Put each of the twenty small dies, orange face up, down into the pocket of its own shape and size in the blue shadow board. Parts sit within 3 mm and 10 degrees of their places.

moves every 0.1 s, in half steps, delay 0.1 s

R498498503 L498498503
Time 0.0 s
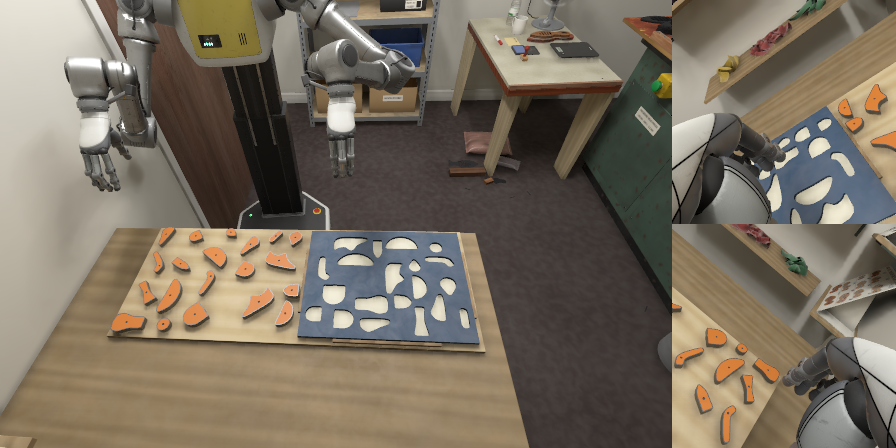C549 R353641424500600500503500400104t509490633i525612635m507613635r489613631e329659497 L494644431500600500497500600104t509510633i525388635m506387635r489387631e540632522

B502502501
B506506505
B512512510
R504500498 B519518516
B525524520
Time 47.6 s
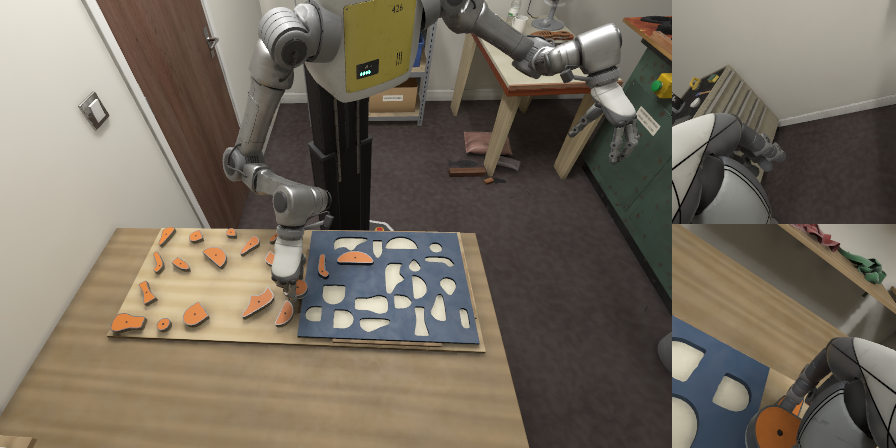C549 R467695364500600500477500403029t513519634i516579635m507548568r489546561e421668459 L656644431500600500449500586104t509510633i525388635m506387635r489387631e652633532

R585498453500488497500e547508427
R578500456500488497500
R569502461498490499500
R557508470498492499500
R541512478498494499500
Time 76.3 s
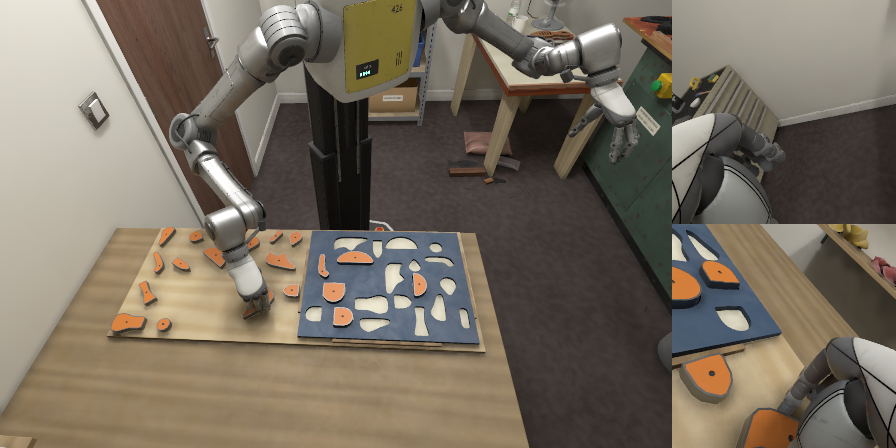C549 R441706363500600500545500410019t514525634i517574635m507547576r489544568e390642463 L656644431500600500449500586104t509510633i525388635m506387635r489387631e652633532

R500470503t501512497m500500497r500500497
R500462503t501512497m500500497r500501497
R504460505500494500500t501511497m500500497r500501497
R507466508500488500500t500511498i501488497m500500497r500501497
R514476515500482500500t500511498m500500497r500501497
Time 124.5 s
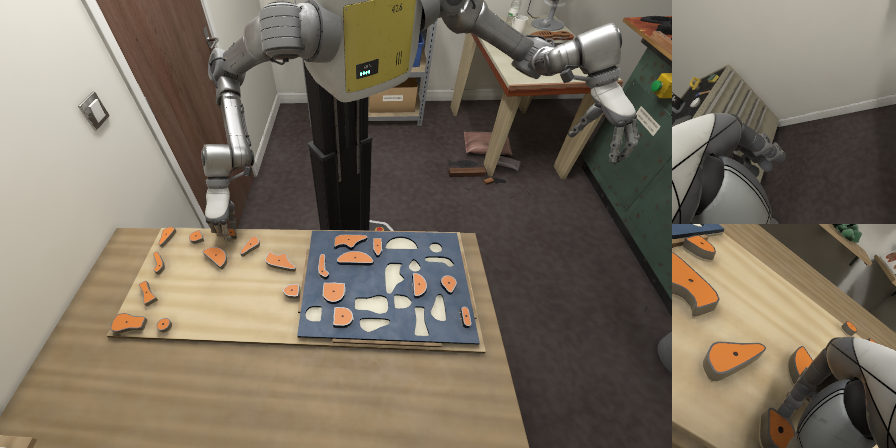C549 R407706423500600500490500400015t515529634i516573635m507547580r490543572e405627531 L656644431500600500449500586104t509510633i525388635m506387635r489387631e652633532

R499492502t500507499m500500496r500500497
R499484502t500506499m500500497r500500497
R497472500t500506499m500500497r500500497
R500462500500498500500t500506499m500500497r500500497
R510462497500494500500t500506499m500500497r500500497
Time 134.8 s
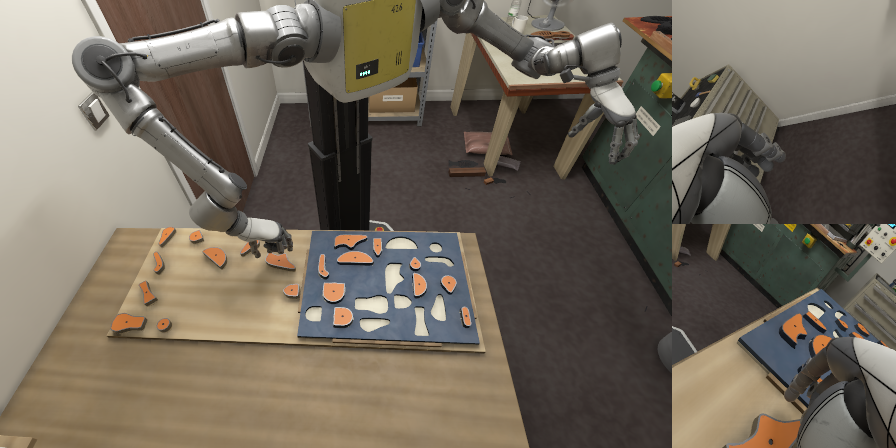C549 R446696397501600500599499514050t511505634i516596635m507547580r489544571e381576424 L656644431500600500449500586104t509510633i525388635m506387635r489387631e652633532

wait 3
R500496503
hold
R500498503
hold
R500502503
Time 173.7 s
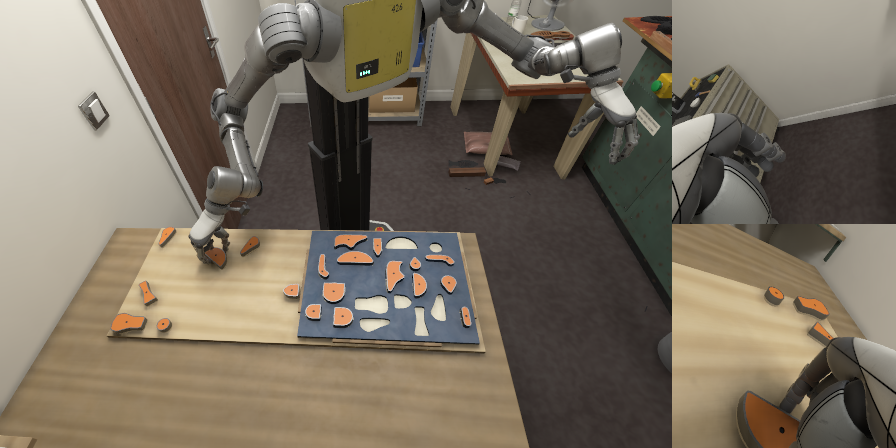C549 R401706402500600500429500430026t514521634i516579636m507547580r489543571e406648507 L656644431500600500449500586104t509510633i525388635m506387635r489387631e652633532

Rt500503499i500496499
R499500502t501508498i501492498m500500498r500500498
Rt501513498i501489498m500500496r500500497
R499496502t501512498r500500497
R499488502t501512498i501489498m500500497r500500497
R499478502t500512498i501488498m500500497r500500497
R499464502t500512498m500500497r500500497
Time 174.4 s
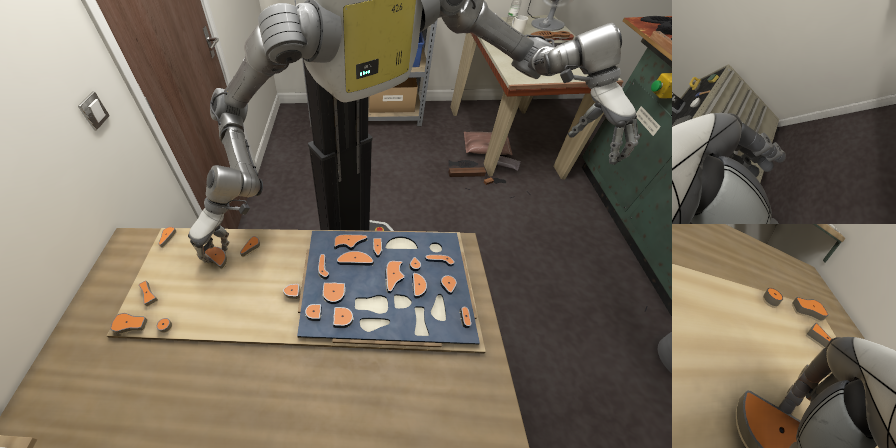C549 R401704402500600500429500430024t514522634i517577635m507547575r489543567e405648507 L656644431500600500449500586104t509510633i525388635m506387635r489387631e652633532

R506460502t500512498m500500497r500501497
R520466503500498500500t500512498m500500497r500501497
R542474504500494500500t500512498m500500497r500501497e498500496
R565480503500490500500t500512498m500500497r500501497e505510494
R584486505500488500500t500512498m500501497e516520492
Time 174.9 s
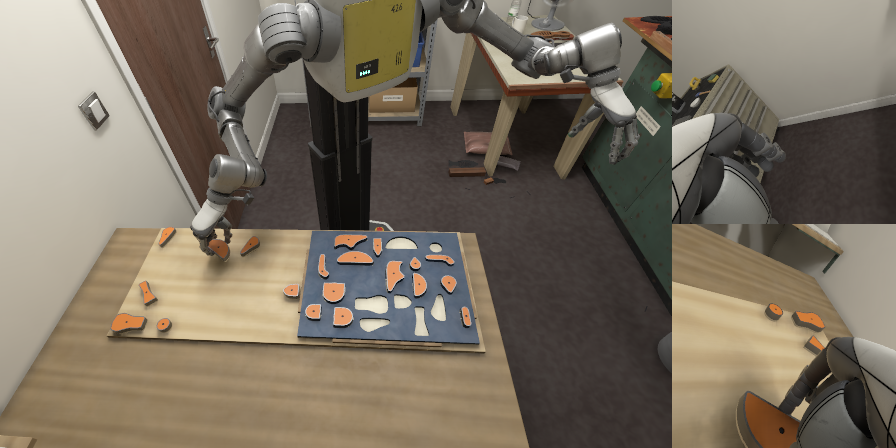C549 R407696402500600500431500428024t514522634i516577636m507547571r489545562e404647507 L656644431500600500449500586104t509510633i525388635m506387635r489387631e652633532

R600492507500486500500t500512498r500501498e527530488
R610496507501486498500t500512498r500502499e532536484
R612498507501484498500t500512498e536540479
R610500507501484498500t500512498r500501500e540540477
R611500508501484498500t500512498e542540474
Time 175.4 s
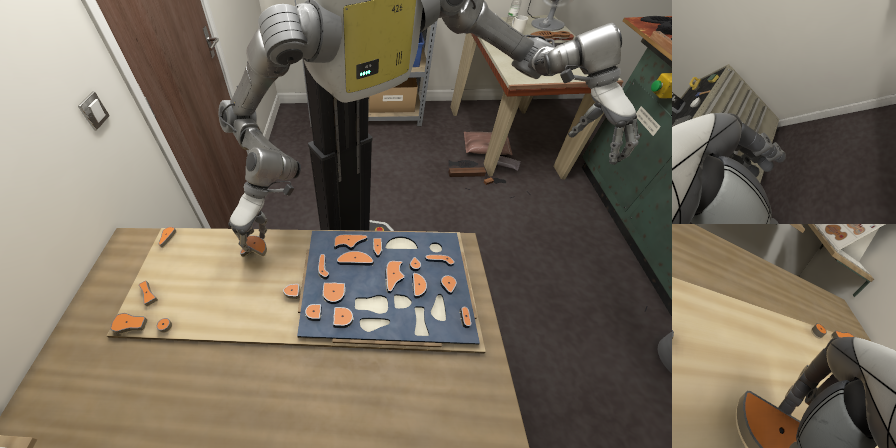C549 R438695403499600500442499419024t514522634i516577636m507548568r489547560e414657503 L656644431500600500449500586104t509510633i525388635m506387635r489387631e652633532

R610500507501486498500t500512498e546540469
R611500505501486498500t500512498e551542468
R611500505501484498500t500512498e555542466
R611500508501484498500t500512498e558540466
R610500507501484498500t500512498e561538465
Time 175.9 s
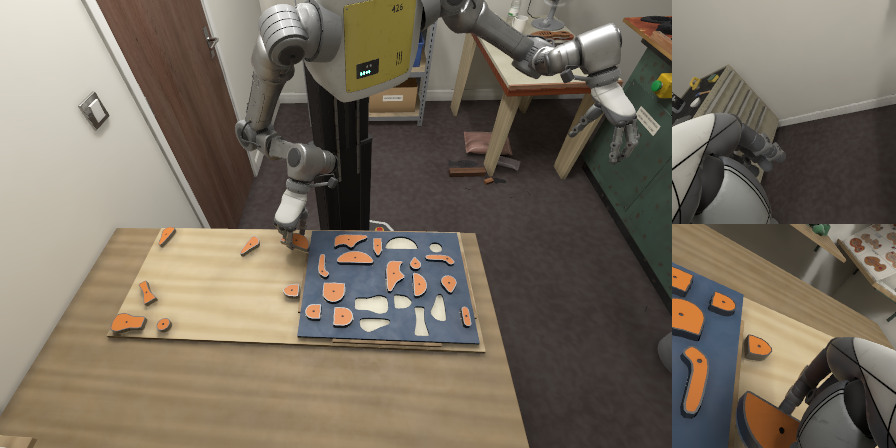C549 R465695405499600500452499412024t514522634i516577636m507548568r489547560e424665496 L656644431500600500449500586104t509510633i525388635m506387635r489387631e652633532

R610500507501484498500t500512498e565536463
R611500505501484498500t500512498e568532463
R610500507501484498500t500512498e570528463
R610500507501484498500t500512498e574526465
R610500507501486498500t500512498e575522466
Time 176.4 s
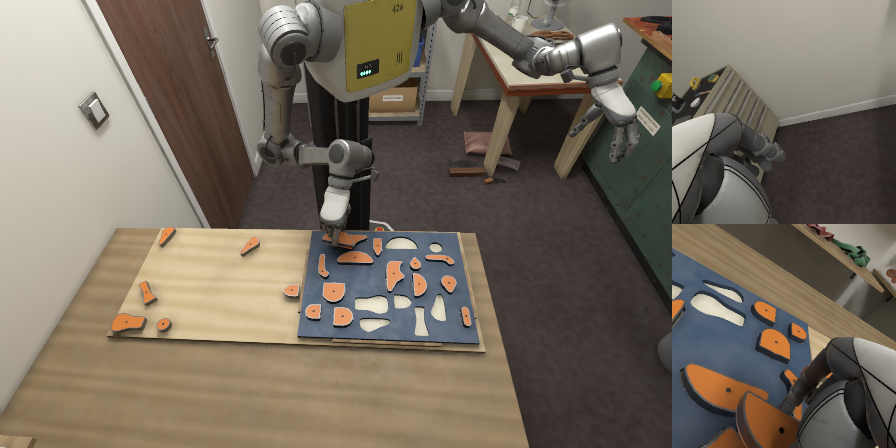C549 R496695406499600500466499406024t514522634i516577636m507548568r489547560e442674487 L657644431500600500449500586104t509510633i525388635m506387635r489387631e652633532

R610498507500486497500t500512498e575518466
R610498507500484497500t500512498e574514468
R604500505501484498500t500512498e572510471
R594502505501486498500t500512498e565504473
R578508506501490498500t500511498e551502478
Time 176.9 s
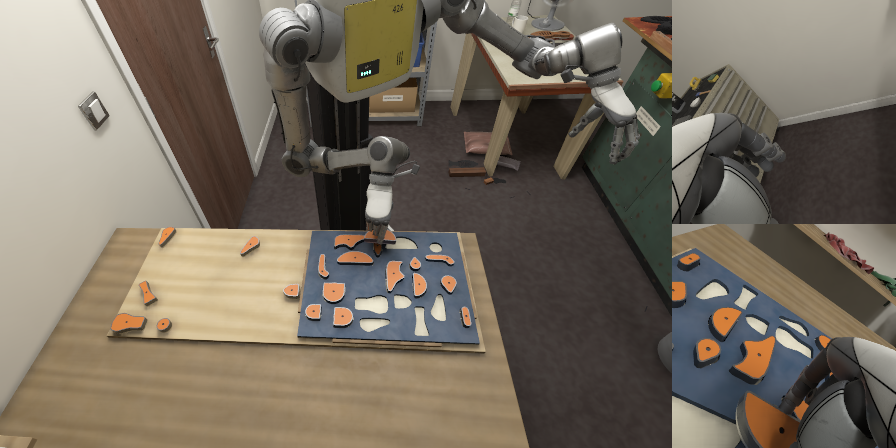C549 R528695408499600500480499402024t514522634i516577636m507548568r489547560e465679477 L657644431500600500449500586104t509510633i525388635m506387635r489387631e652633532

R559514504500492497500t500511498
R540516503500494497500t500512498
R523518502501496498500t500512498
R512514501t500512498
Rt500511498
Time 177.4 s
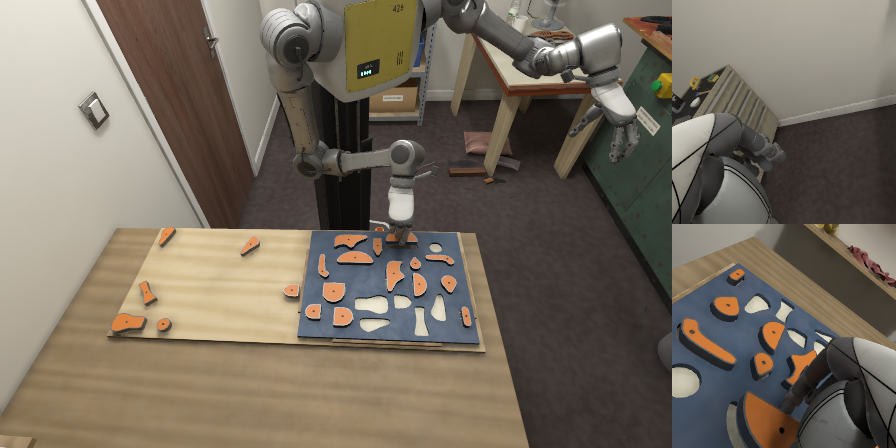C549 R539700408499600500484500401024t514522634i516577636m507548568r489547560e471679475 L656644431500600500449500586104t509510633i525388635m506387635r489387631e652633532

Rt500511498
Rt500511498
Rt500512498
Rt500512498
Rt500511498
R496498499t500511498
Rt499511498
Rt499511498
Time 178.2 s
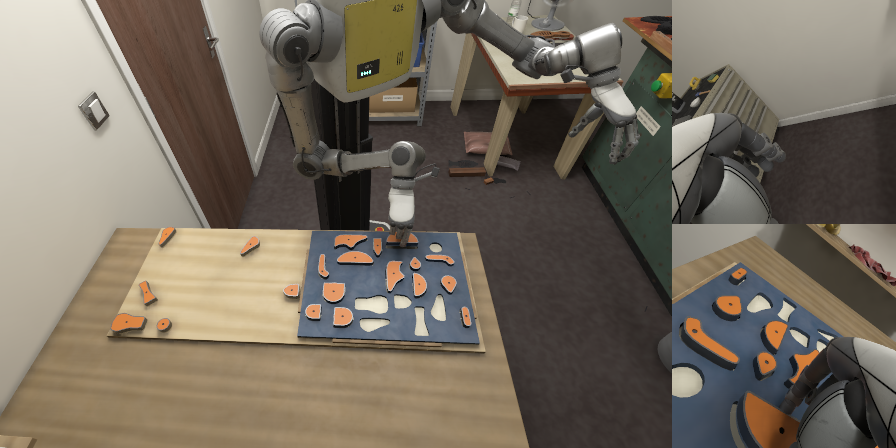C549 R538700408499600500484500401024t514522634i516577636m507548568r489547560e471679475 L657644431500600500449500586104t509510633i525388635m506387635r489387631e652633532

Rt499511498
Rt499511498
Rt499511498
R497502500497498500500t499511498
R497506500t499511498
R497510500499500502500t499511498
R497510500t499511498
R497510500t499511498
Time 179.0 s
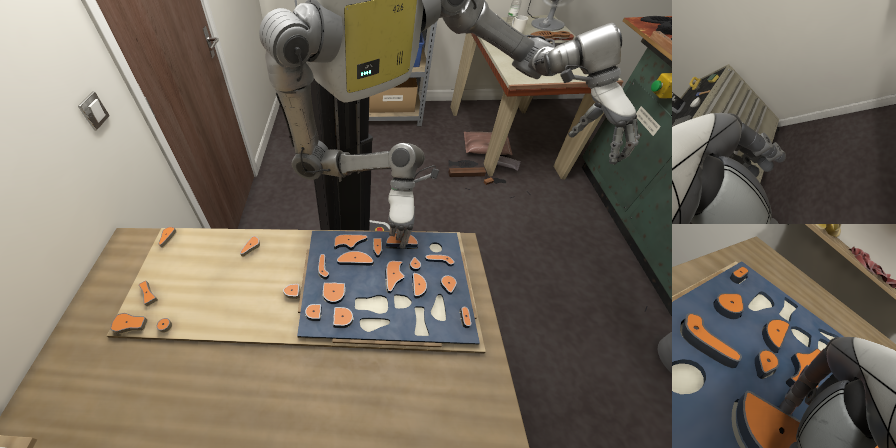C549 R538702408498600499485499401024t514522634i516577636m507548568r489547560e470679475 L656644431500600500449500586104t509510633i525388635m506387635r489387631e652633532

R497510500t499511498
R497506500t499511498
Rt499511498
Rt499511498
Rt499511498
Rt499510498i501489497
Rt500505499i501495499
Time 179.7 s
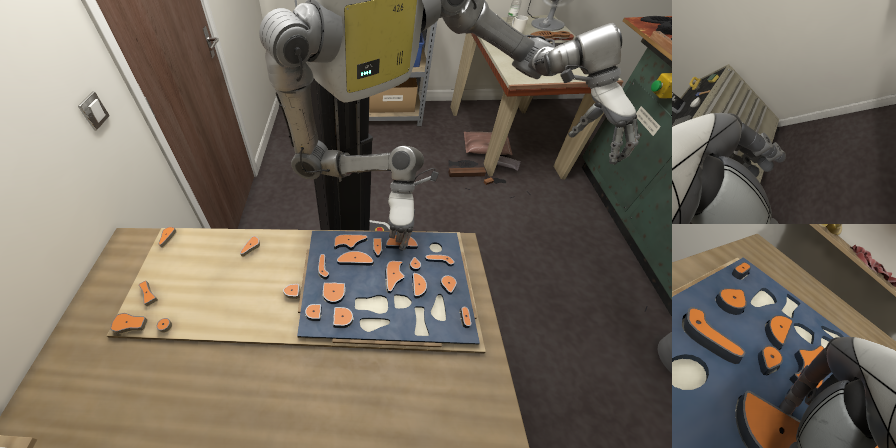C549 R539704408498600499485499401024t514522634i516577636m507548568r489547560e470679475 L657644431500600500449500586104t509510633i525388635m506387635r489387631e652633532

Rt500499500i500501500
hold
Ri500501500
Rt500499500i500501500
R497500500t500498500i500502500
Rt499495500i500505500m500500502r500499502
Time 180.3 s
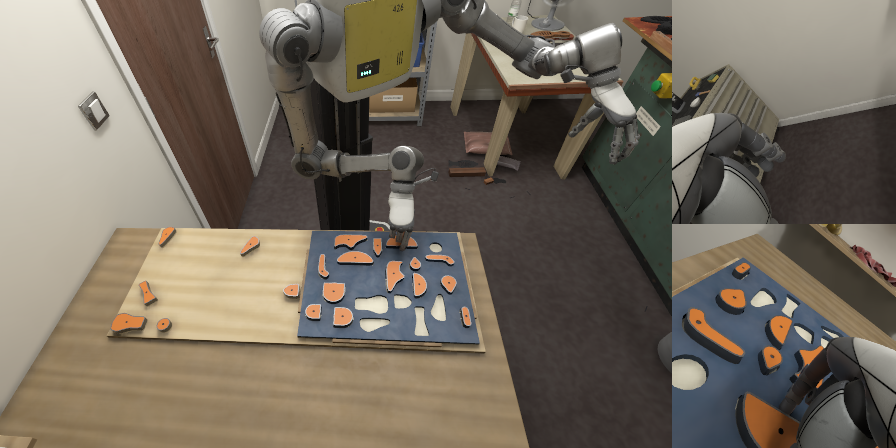C549 R539704408498600499485499401027t514520634i516579636m507548568r489547560e470679475 L657644431500600500449500586104t509510633i525388635m506387635r489387631e652633532

Rm500499506r500498505
Rm500500506r500499506
Rt500497500m500500507r500499506
R497494500m500500506r500499505
R497486500m500499505r500498504
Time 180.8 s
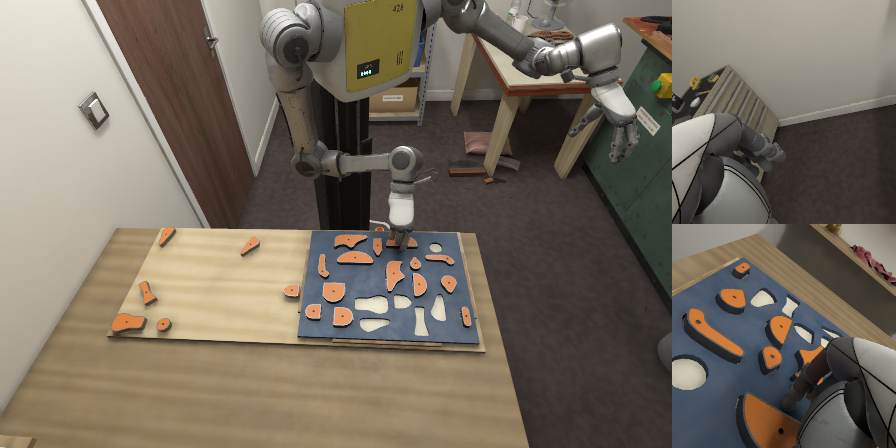C549 R538703408498600499485499401034t513515634i516584636m507548577r489545568e470679475 L657644431500600500449500586104t509510633i525388635m506387635r489387631e652633532

R497474500t500501500r500499503
R497466500t500501500i500499500m500500502r500499502
R488466503500502500500t501504500i500497500
R475470504500506500500t500501500i500498500
R451476506500514500500t500505499i500494499m500500499r500500499e487500508
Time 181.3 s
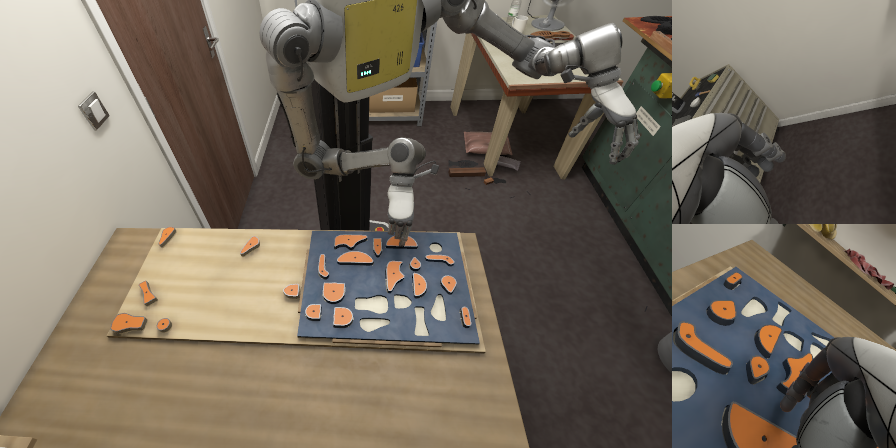C549 R537697408499600499484499401032t513517634i516583636m507547580r489543571e471679475 L657644431500600500449500586104t509510633i525388635m506387635r489387631e652633532

R428480506500520500500t500501500i500499500m500499500r500501500e472500517
R408488509500524500500i500499500m500499500e461498528
R394494511500528500500t500504500i500496500m500500499r500500499e454496538
R387498511500530500500t500501500i500501500m500501500r500500501e449492542
R387498511502530501500e451488543
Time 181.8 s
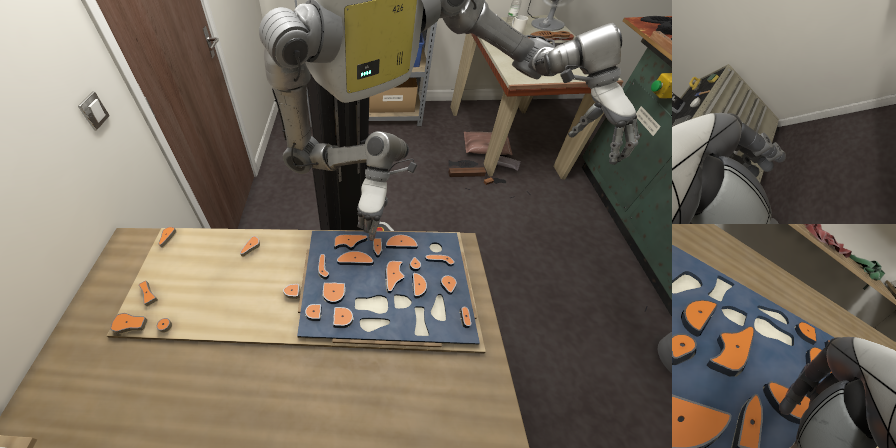C549 R515693410500600499464499407026t514520634i517578635m507547579r489544570e462678482 L656644431500600500449500586104t509510633i525388635m506387635r489387631e652633532

R387500511502532501500m500500501r500500501e452486541
R384500511500532503500e452484541
R384500511499532502500e453482543
R386500512499532502500e456480542
R386502512499530502500e458480539
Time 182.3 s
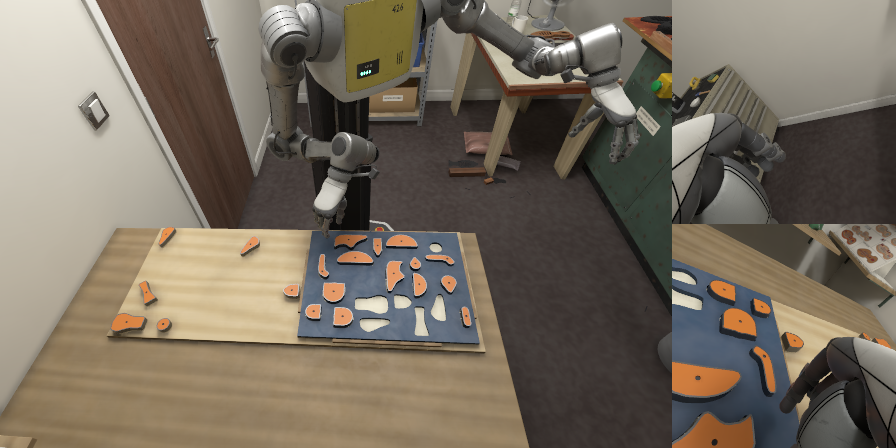C549 R483693413500600500436500423028t514520634i517581635m507547580r489544571e446673496 L656644431500600500449500586104t509510633i525388635m506387635r489387631e652633532

R384502511502530501500e461478538
R384500511502532501500e465478536
R387500511499532502500e468476533
R387500511499530502500e467478530
R384500511499530502500e471478526
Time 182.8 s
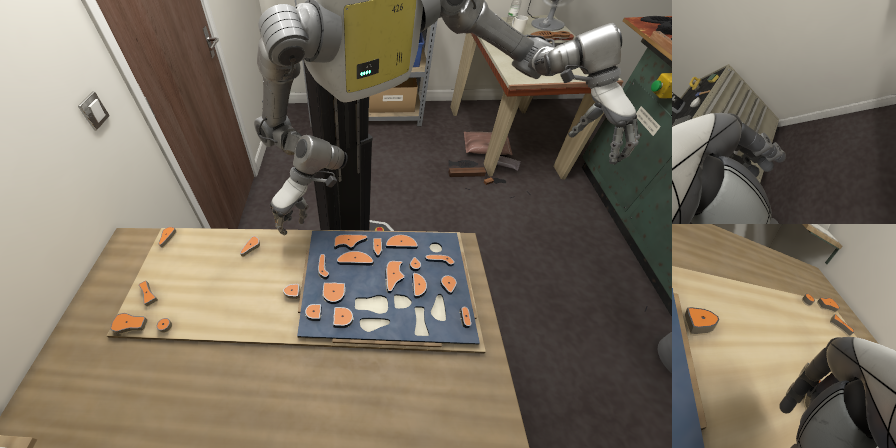C549 R453693416500600500418500443028t514520634i517581635m507547580r489544571e436667507 L657644431500600500449500586104t509510633i525388635m506387635r489387631e652633532

R384500511500532503500e476480522
R384500511500532503500e477482518
R387500511499530502500e478484513
R387502511499530502500e478488509
R386502512499532502500e478488503
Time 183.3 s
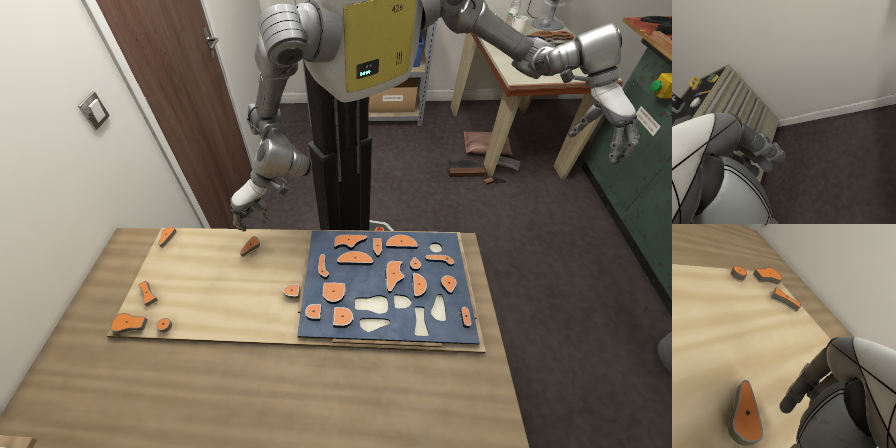C549 R426693419500600500406500466028t514520634i517581635m507547580r489544571e431662511 L656644431500600500449500586104t509510633i525388635m506387635r489387631e652633532

R384500511499532502500e477490498
R384500511502530501500e473490492
R386500512502532501500e452478491
R386500512500532503500e443472490
R384500511499532502500e455482487
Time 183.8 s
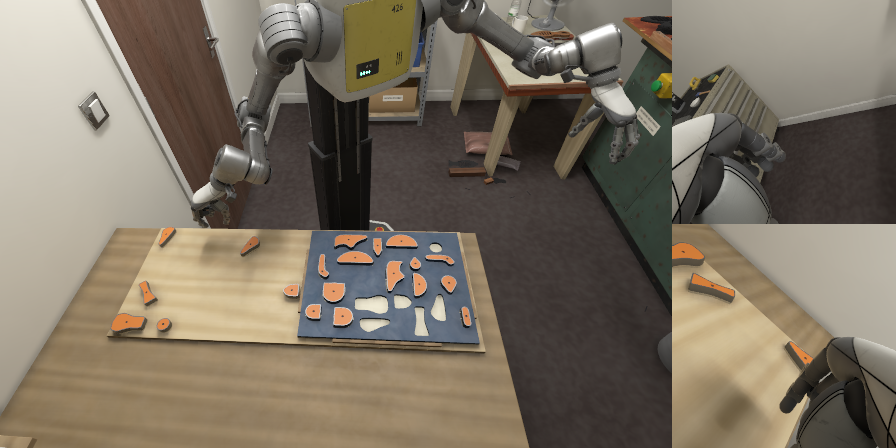C549 R396693422501600501400501494028t514520634i517581635m507547580r489544571e423658511 L656644431500600500449500586104t509510633i525388635m506387635r489387631e652633532

R386500512499530502500e469492482
R387500511500530503500e471494476
R394502511500530503500e473494472
R403504510499526502500e476494472
R421506509500522500500e481496476
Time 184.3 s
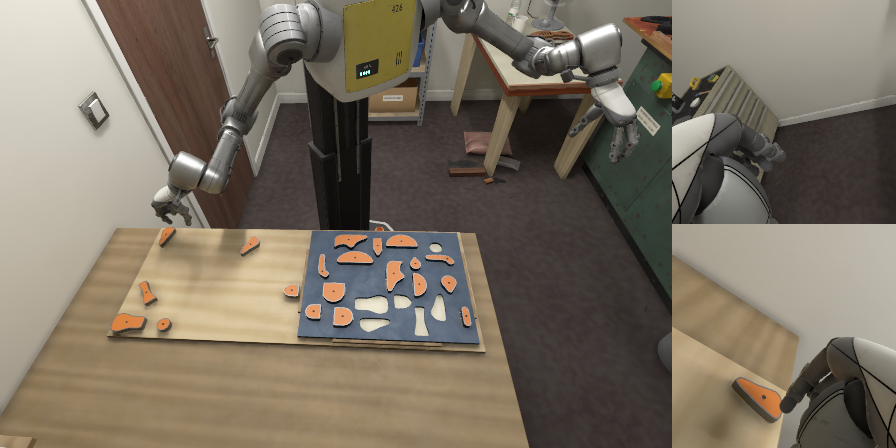C549 R365694425501600500403501523028t514520634i517581635m507547580r489544571e412655504 L656644431500600500449500586104t509510633i525388635m506387635r489387631e652633532

R437510508500518500500e484498478
R458512506500512503500
R475512504500506503500
R488508503
hold
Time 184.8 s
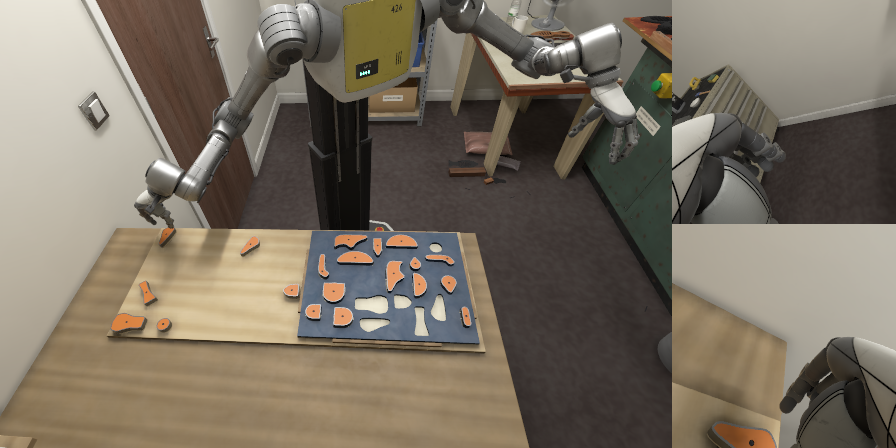C549 R354696426500600500405500533028t514520634i517581635m507547580r489544571e409654500 L656644431500600500449500586104t509510633i525388635m506387635r489387631e652633532

hold
hold
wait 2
R502502501
hold
R500500503
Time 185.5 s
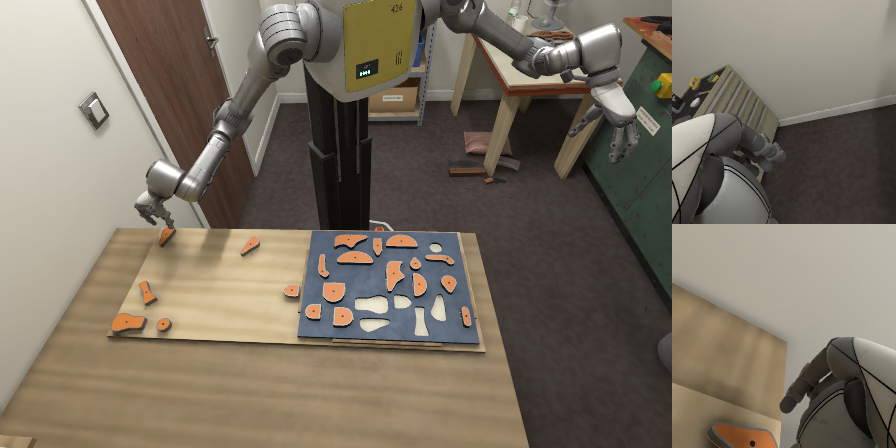C549 R355697426500600500405500533028t514520634i517581635m507547580r489544571e409654501 L656644431500600500449500586104t509510633i525388635m506387635r489387631e652633532

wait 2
R500516503500502500500
R500532503
R500538503
R500534503
R499526504
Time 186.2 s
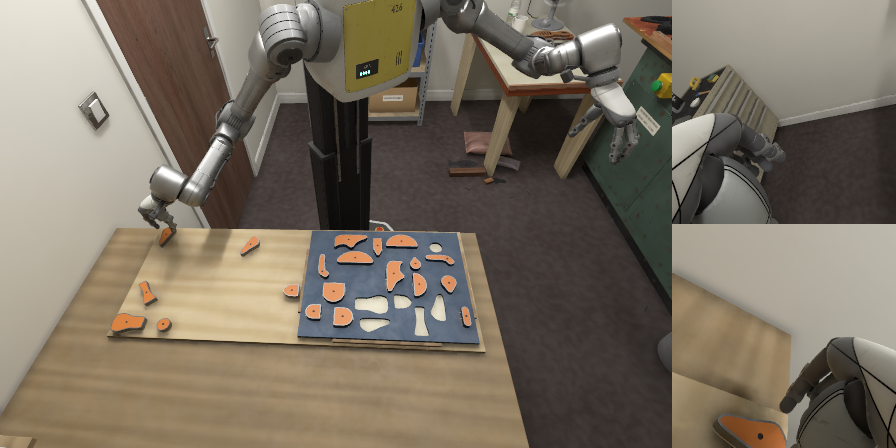C549 R355702426500600500406500533028t514520634i517581635m507547580r489544571e411656500 L656644431500600500449500586104t509510633i525388635m506387635r489387631e652633532

R498516503
R499508502
hold
hold
Rt500501500i499499500
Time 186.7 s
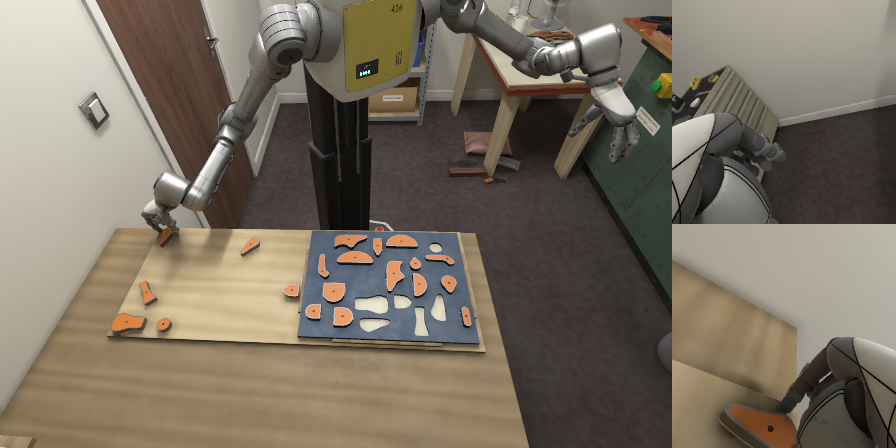C549 R355707426500600500406500533028t514520634i517581635m507547580r489544571e412657500 L656644431500600500449500586104t509510633i525388635m506387635r489387631e652633532

Rt501505500i500495500
Rt501508500i500492500
Rt501510501i500495500
Rt501503500i500495500
Rt500499500i500499500
Rt500502499i501494499m500500499r500500499
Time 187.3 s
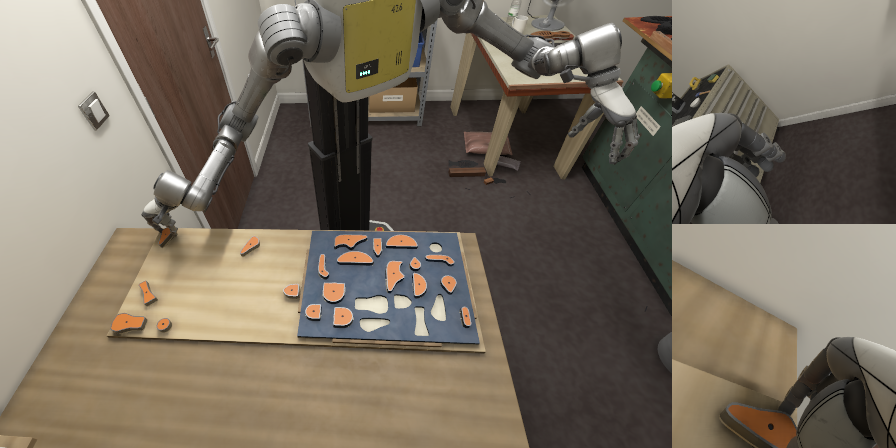C549 R355706426500600500406500533018t515527634i516576636m507547580r489544571e413657500 L656644431500600500449500586104t509510633i525388635m506387635r489387631e652633532

Rt500507498i501490498m500500497r500500497
R499498502t501509498m500500496
R499492502t501510498i501490498r500500497
R499484502t501510498m500500497r500500497
R499470502t501510498m500500497r500500497e489490504
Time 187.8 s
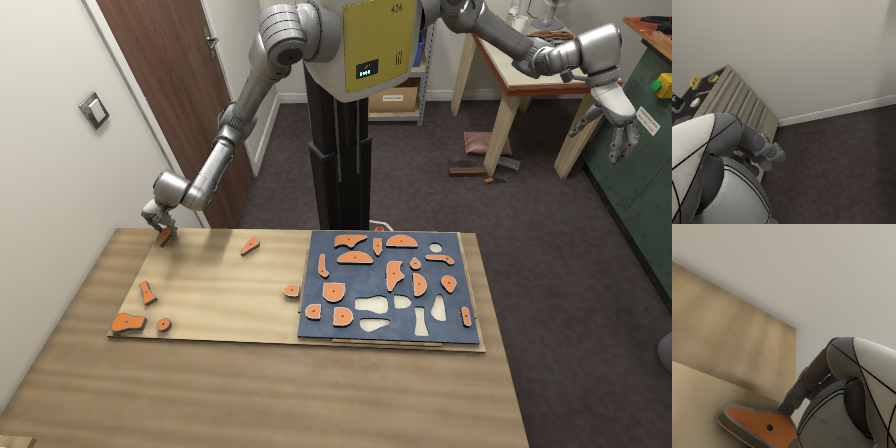C549 R355706426500600500406500533017t515527634i517573635m507547576r489544568e412657500 L656644431500600500449500586104t509510633i525388635m506387635r489387631e652633532

R502460501t501510498m500500497r500500497e486488505
R511462496498496499500t501510498m500500497r500501497
R527470488498490499500
R548476476500484500500t501510498m500500497r500501497
R568482466500478500500
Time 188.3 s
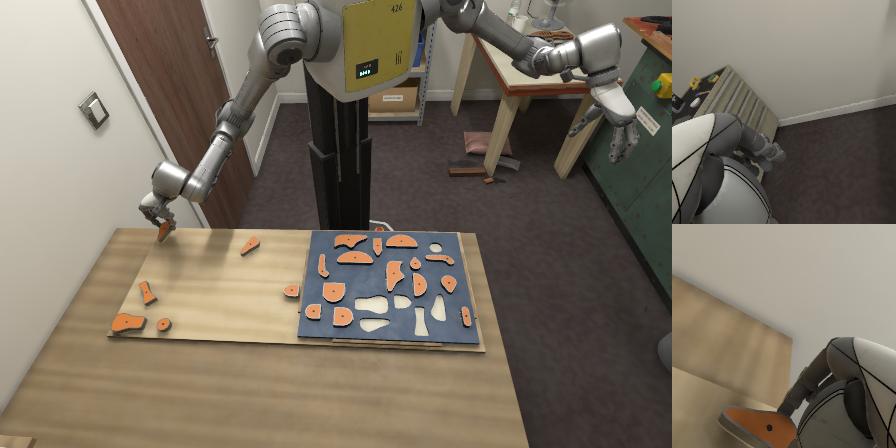C549 R361697423500600500404500527017t515527634i517573635m507547571r489545563e411656501 L656644431500600500449500586104t509510633i525388635m506387635r489387631e652633532

R584490458500470500500t501509498m500501497r500501497e505506496
R593494452500466500500e505506494
R597496450501466498500e508510486
R598498449500466497500e508512479
R599500447500464497500e506514475
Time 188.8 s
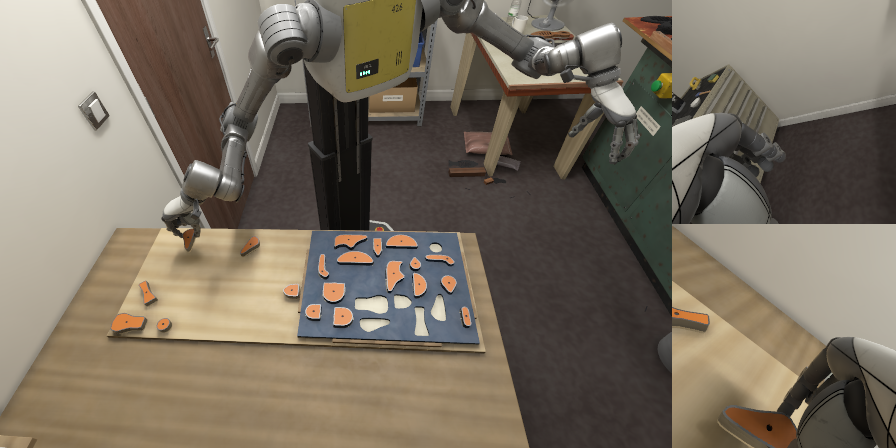C549 R385695410499600500400499498017t515527634i517573635m507548569r489546560e413658498 L656644431500600500449500586104t509510633i525388635m506387635r489387631e652633532

R601500448500464497500e506516472
R601500448500466497500e506516465
R599500447498466499500e507516460
R598500449498464499500e506516455
R598498449500464497500e507516450
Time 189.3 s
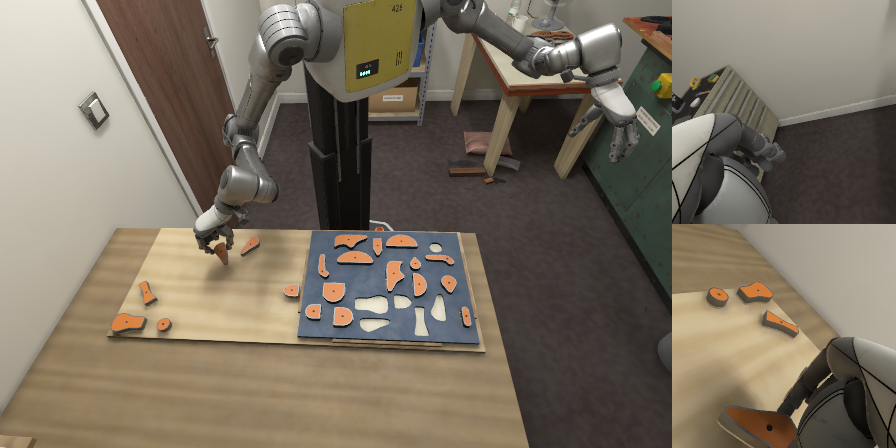C549 R410695397499600500405499469017t515527634i517573635m507548569r489546560e415661491 L656644431500600500449500586104t509510633i525388635m506387635r489387631e652633532

R599498447500464497500e509516444
R599498447500464497500e513516440
R599500447498466499500e515516436
R601500448498466499500e519516434
R599498447500464497500e520514433
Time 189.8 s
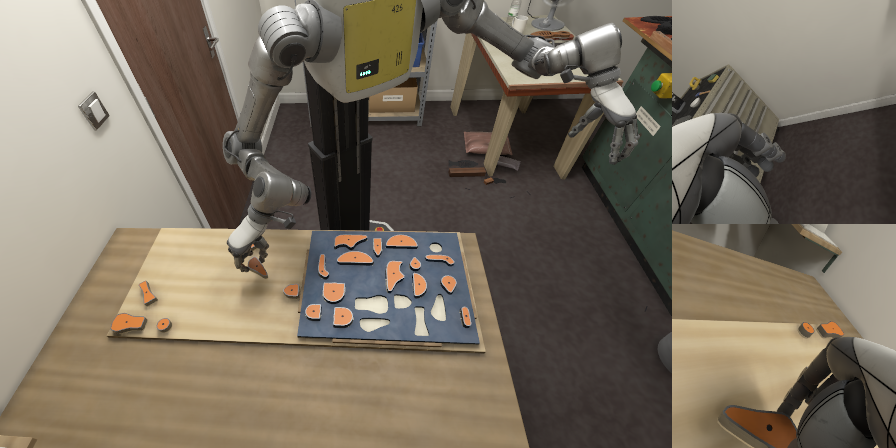C549 R437695383499600500420499441017t515527634i517573635m507548569r489546560e417666476 L656644431500600500449500586104t509510633i525388635m506387635r489387631e652633532

R599498447500464497500e523512430
R599498447500464497500e527510428
R599498447500464497500e529508427
R599498447498466499500e532506427
R599498447498466499500e535504426
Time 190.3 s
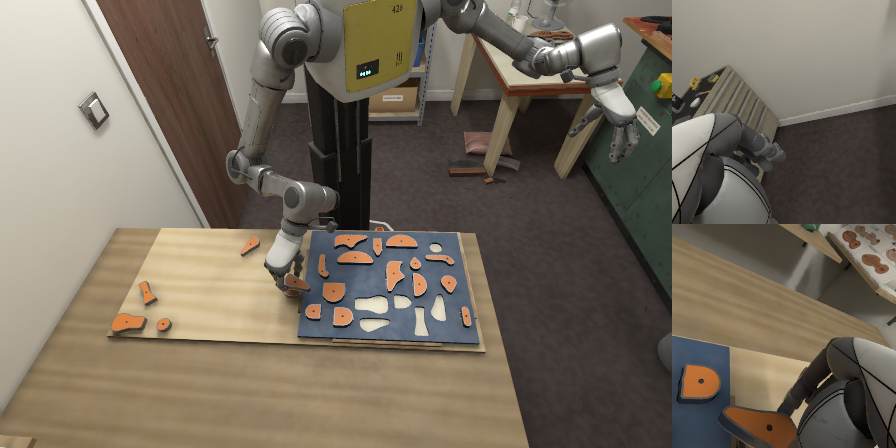C549 R464695368500600500443500418017t515527634i517573635m507548569r489546560e424669458 L656644431500600500449500586104t509510633i525388635m506387635r489387631e652633532

R598498449501464498500e537500428
R599498447500464497500e538498429
R599498447500464497500e541494428
R598498449500466497500e543492429
R590500453498468499500
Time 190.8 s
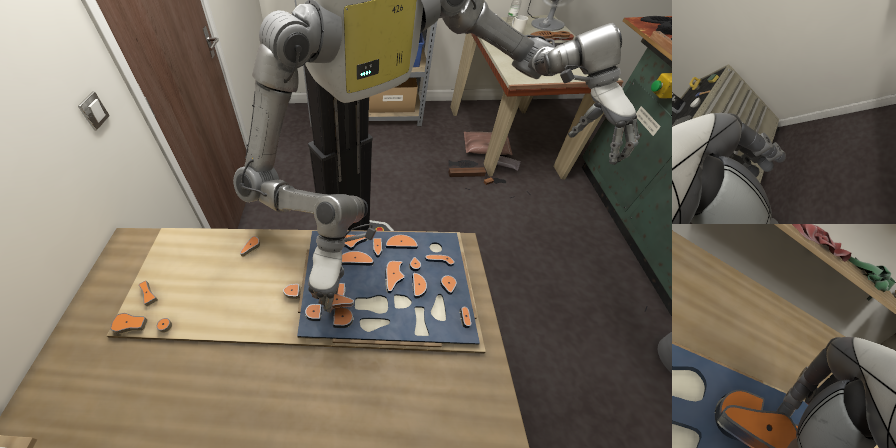C549 R490695354499600500472500404017t515527634i517573635m507548569r489546560e434669438 L656644431500600500449500586104t509510633i525388635m506387635r489387631e652633532

R579504457498470499500
R564508465500476497500
R549512474500482497500
R532516484500488497500
R516518492
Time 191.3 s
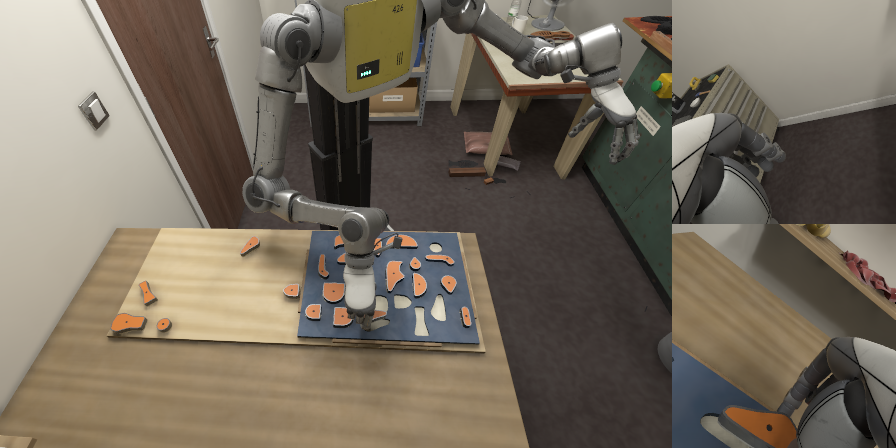C549 R509697345499600500494500400017t515527634i517573635m507548569r489546560e443667426 L656644431500600500449500586104t509510633i525388635m506387635r489387631e652633532

R505510496
R500502500498498499500
hold
R497498500
hold
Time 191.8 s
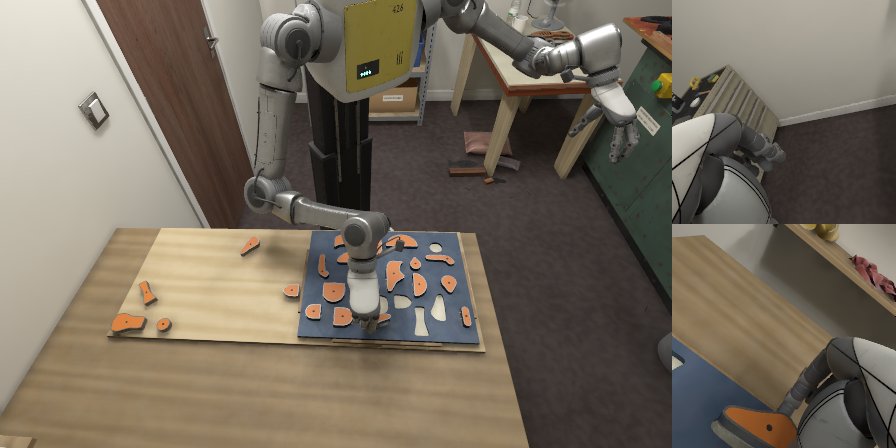C549 R510700344500600500496500400017t515527634i517573635m507548569r489546560e444667425 L656644431500600500449500586104t509510633i525388635m506387635r489387631e652633533

hold
R497498500
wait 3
R496500502498502496500
R495504504497502490500
R495508504495500486500
R494510505494500485500
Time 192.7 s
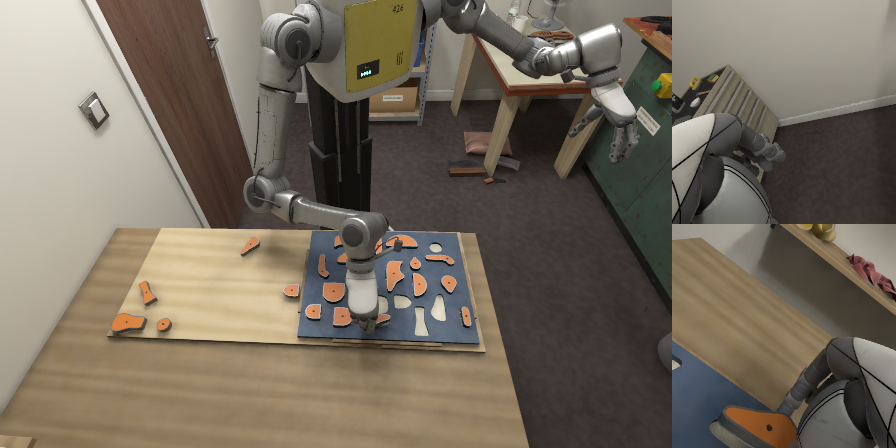C549 R510700344503600499495499400017t515527634i517573635m507548569r489546560e443667427 L656644431500600500449500586104t509510633i525388635m506387635r489387631e652633532

R496510505496502489500
R498510503
R499510502
R499508502
hold
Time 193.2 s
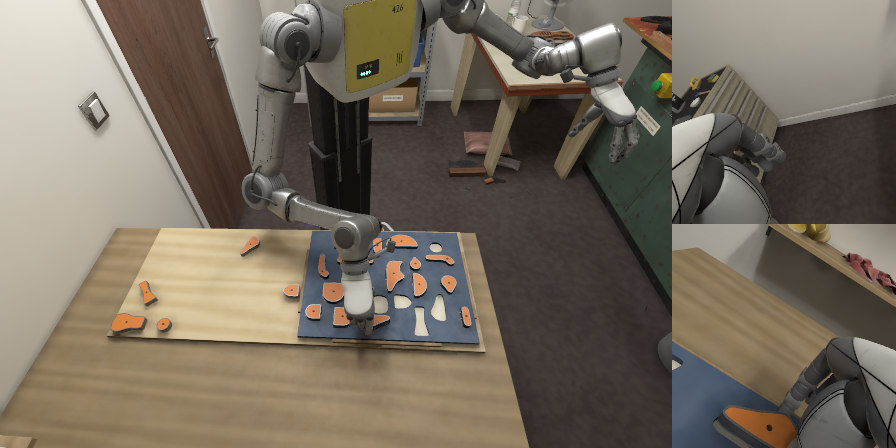C549 R510703344510599496494497400017t515527634i517573635m507548569r489546560e441669431 L656644431500600500449500586104t509510633i525388635m506387635r489387631e652633532

hold
hold
Rm500501499r500501500
Rt500504499i500496499
Rt500499500i500501500m500499500r500499500
Rm500499501r500499500
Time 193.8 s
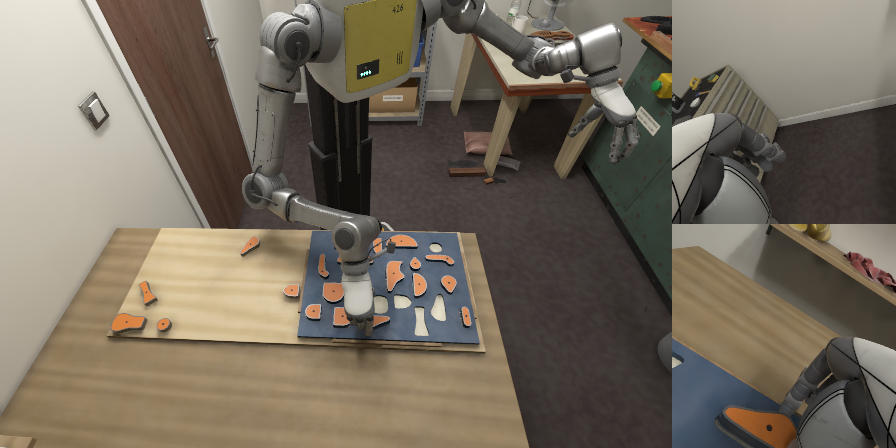C549 R510704344510599496494497400018t515526634i517573635m507549568r489547560e441669431 L656644431500600500449500586104t509510633i525388635m506387635r489387631e652633532

Rt500499500
Rt500499500i500501500
Rt500499500i500502500
Rt499497500i500504500
Ri500503500
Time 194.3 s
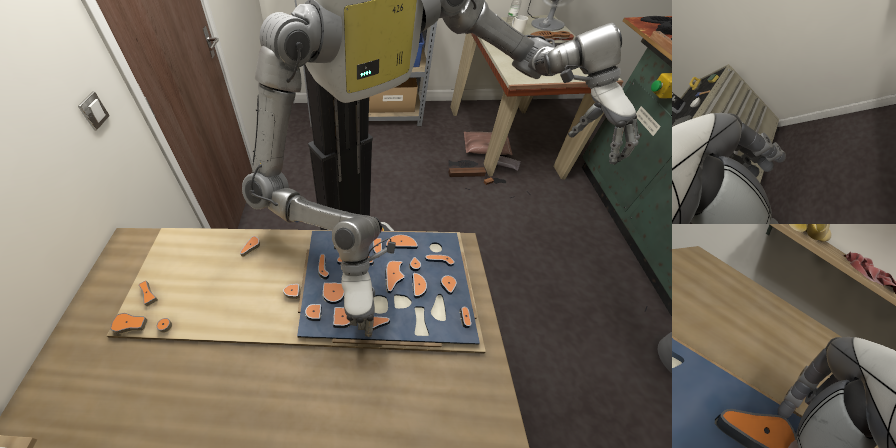C549 R510704344510599496494496400021t514525634i517576636m507548569r489545560e441669431 L656644431500600500449500586104t509510633i525388635m506387635r489387631e652633532

hold
hold
R499494502
R499486502
R497476500i500501500m500499504r500499504e495492486
R497468500t500501500m500500506r500499506
